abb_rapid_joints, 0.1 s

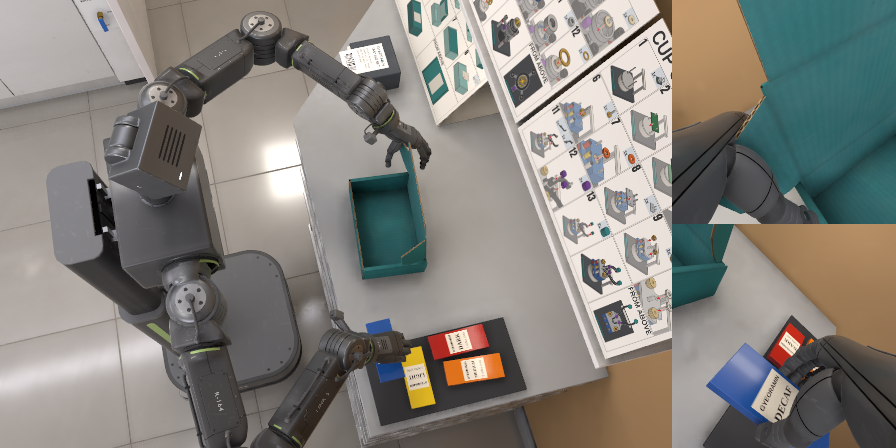R joints 92 93 -107 135 49 -55 56, 409 -333 103, 0 0 -100, 100 -1 0, 49, tips 12 9 104, 18 71 106, 3 71 105, -10 71 102, -23 67 92. L joints 71 41 -75 98 65 -53 50, 574 65 122, -10 -36 -93, -96 27 0, 67, tips 13 1 105, 17 -79 105, 3 -79 105, -11 -80 102, -23 -79 90. Torso joints 766. Base. Camera 261 -554 1534, 8 34 -94, 97 -25 -1
T_ROB_R: MoveAbsJ [91.7,93.1,-106.6,135.1,48.7,-55.0,56.2], vmax, fine, tool0;
T_ROB_R: g_MoveTo 49.0;
T_ROB_R: Set_thumb [12.1,9.4,104.5];
T_ROB_R: Set_index [18.1,70.6,105.6];
T_ROB_R: Set_middle [3.2,71.3,105.4];
T_ROB_R: Set_ring [-10.4,71.3,102.5];
T_ROB_R: Set_little [-22.9,67.1,91.9];
T_ROB_L: MoveAbsJ [70.7,40.6,-75.2,98.0,65.0,-53.0,49.9], vmax, fine, tool0;
T_ROB_L: g_MoveTo 66.9;
T_ROB_L: Set_thumb [12.7,0.5,104.5];
T_ROB_L: Set_index [17.5,-78.8,105.3];
T_ROB_L: Set_middle [3.1,-79.1,105.1];
T_ROB_L: Set_ring [-10.9,-79.5,101.8];
T_ROB_L: Set_little [-23.0,-79.1,90.2];
Set_torso [766.0];
Set_base [0.0,0.0,0.0];

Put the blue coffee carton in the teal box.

T_ROB_R: MoveAbsJ [91.3,88.1,-106.3,138.7,44.9,-60.8,65.7], vmax, fine, tool0;
T_ROB_R: g_MoveTo 34.0;
T_ROB_R: Set_thumb [12.1,25.2,102.5];
T_ROB_R: Set_index [17.5,61.2,104.4];
T_ROB_R: Set_middle [3.2,66.9,104.3];
T_ROB_R: Set_ring [-10.9,69.1,102.4];
T_ROB_R: Set_little [-22.9,66.9,91.9];
T_ROB_L: MoveAbsJ [70.7,40.6,-75.2,97.9,65.0,-52.9,49.8], vmax, fine, tool0;
T_ROB_L: g_MoveTo 66.7;
T_ROB_L: Set_thumb [13.0,0.4,104.5];
T_ROB_L: Set_index [17.4,-78.3,105.3];
T_ROB_L: Set_middle [3.1,-79.3,105.1];
T_ROB_L: Set_ring [-10.9,-79.7,101.8];
T_ROB_L: Set_little [-23.6,-80.7,90.1];
Set_base [-0.1,0.0,0.0];
